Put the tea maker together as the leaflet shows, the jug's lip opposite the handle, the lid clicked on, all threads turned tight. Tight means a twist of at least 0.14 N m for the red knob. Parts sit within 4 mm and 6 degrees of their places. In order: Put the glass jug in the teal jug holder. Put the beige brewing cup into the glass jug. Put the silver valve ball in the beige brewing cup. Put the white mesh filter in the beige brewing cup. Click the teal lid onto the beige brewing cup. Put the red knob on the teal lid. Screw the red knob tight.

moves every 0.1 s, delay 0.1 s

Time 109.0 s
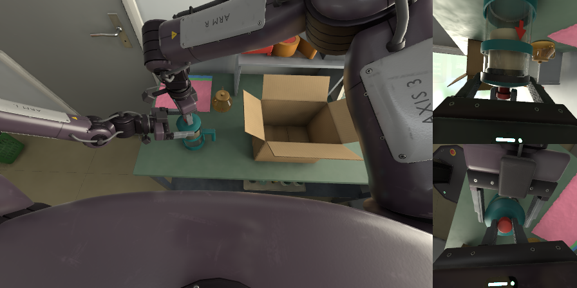C565 R475621328500600500469500595028e538524296 L477626329590534528471500596090e387537279

R500500499500556500500
R500500499500555501500
R501500499500555501500e501511504
R501500498500556500500e499505501
R501500498501556500500e498502500
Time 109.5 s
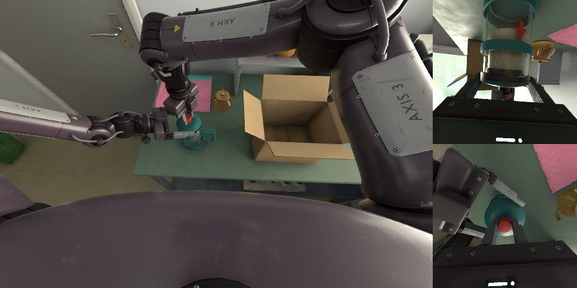C565 R475621328500600500568500573028e540530298 L477626329590534528471500596090e387537279

R500500499501556500500e498500499
R501500499500555501500e497501500
R501500499500555501500e497501500
R501500499500556500500e498502500
R501500499500556500500e497502500
